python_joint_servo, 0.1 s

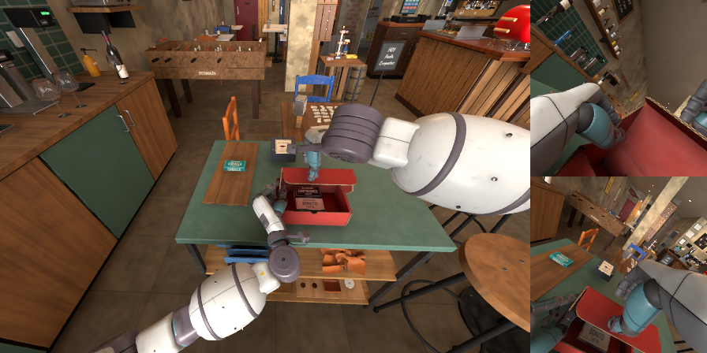R joints 107 38 -82 123 40 -81 73, 689 4 1028, 18 3 -98, 96 21 18, 46, tips 21 24 153, 30 91 155, 6 91 154. L joints 35 20 -45 114 -73 -76 151, 690 97 917, 99 -14 -5, -15 -94 -29, 0, tips 23 -46 153, 26 -67 156, 9 -56 79. Torso joints 443. Head 15 42. Camera 214 21 1404, 71 19 -68, 25 -97 0
right.servo_j([1.872, 0.670, -1.428, 2.152, 0.696, -1.419, 1.275])
right.gripper.move(0.046)
right.move_thumb(0.021, 0.024, 0.153)
right.move_index(0.030, 0.091, 0.155)
right.move_middle(0.006, 0.091, 0.154)
left.servo_j([0.618, 0.352, -0.780, 1.987, -1.280, -1.325, 2.636])
left.gripper.move(0.000)
left.move_thumb(0.023, -0.046, 0.153)
left.move_index(0.026, -0.067, 0.156)
left.move_middle(0.009, -0.056, 0.079)
torso.move(0.443)
head.move(0.253, 0.742)

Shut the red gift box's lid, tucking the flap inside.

right.servo_j([1.850, 0.674, -1.458, 2.150, 0.630, -1.388, 1.297])
right.gripper.move(0.045)
right.move_thumb(0.021, 0.025, 0.153)
right.move_index(0.030, 0.090, 0.155)
right.move_middle(0.006, 0.090, 0.154)
left.servo_j([0.619, 0.355, -0.782, 1.983, -1.278, -1.320, 2.637])
left.move_thumb(0.017, -0.057, 0.150)
left.move_index(0.028, -0.051, 0.150)
